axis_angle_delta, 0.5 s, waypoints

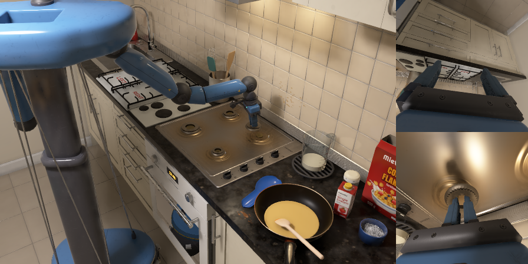R 208 -819 68, 5 -17 -98, 97 23 1, 14. L 464 224 198, 45 -42 -79, 73 68 5, 94. Base. Camera -1376 -499 1066, 84 -2 -55, -4 -100 -2

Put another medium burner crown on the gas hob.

right position: -2.3 -2.6 -2.8; rotation: -0.01 0.15 -0.99 3.4; gripper: 2.2
left position: 0.0 0.0 0.0
base: 0.0 0.0 0.0
